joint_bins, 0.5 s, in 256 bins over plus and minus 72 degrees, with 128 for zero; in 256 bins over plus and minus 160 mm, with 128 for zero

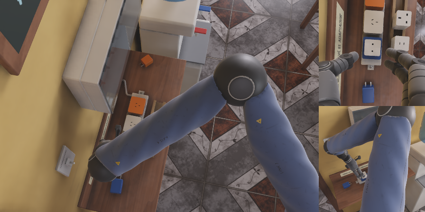R joints 127 15 -131 107 -70 15 -36, 769 -142 985, 15 -31 -94, -89 -46 1, 61, tips 0 -43 176, 15 41 178, -15 41 178. Torso joints 615. Base. Camera 463 3 2210, 23 -27 -93, -78 -63 -1

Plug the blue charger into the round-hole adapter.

127 115 139 132 127 131 142 104 128 128 128 128 128 128 128 128 128 128 128 128 128
